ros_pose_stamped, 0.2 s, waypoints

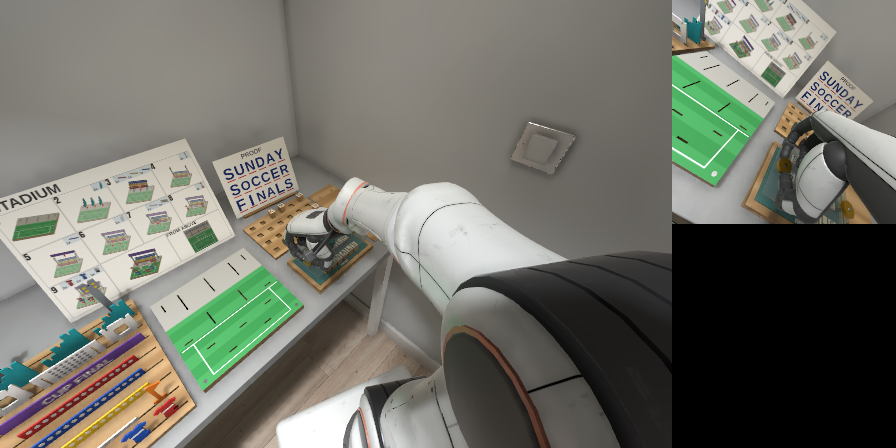R 474 8 42, 0 0 -100, 92 40 0, 8, tips 16 46 156, 31 86 157, 9 63 98, -14 59 88, -31 58 80. Camera 16 125 637, 66 -27 -70, -38 -92 0
pose: {position: {x: 0.4740, y: 0.0076, z: 0.0422}, orientation: {x: -0.549, y: -0.836, z: 0.002, w: 0.001}}
gripper: {position: 0.0076}
thumb: {thumb_x: 0.0163, thumb_y: 0.0455, thumb_z: 0.1556}
index: {index_x: 0.0310, index_y: 0.0857, index_z: 0.1566}
middle: {middle_x: 0.0088, middle_y: 0.0631, middle_z: 0.0983}
ring: {ring_x: -0.0138, ring_y: 0.0590, ring_z: 0.0877}
little: {little_x: -0.0308, little_y: 0.0579, little_z: 0.0796}

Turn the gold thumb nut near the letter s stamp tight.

pose: {position: {x: 0.4738, y: 0.0077, z: 0.0423}, orientation: {x: -0.549, y: -0.836, z: 0.002, w: 0.001}}
gripper: {position: 0.0005}
thumb: {thumb_x: 0.0263, thumb_y: 0.0515, thumb_z: 0.1526}
index: {index_x: 0.0275, index_y: 0.0806, index_z: 0.1535}
middle: {middle_x: 0.0088, middle_y: 0.0631, middle_z: 0.0978}
ring: {ring_x: -0.0139, ring_y: 0.0588, ring_z: 0.0870}
little: {little_x: -0.0304, little_y: 0.0579, little_z: 0.0798}
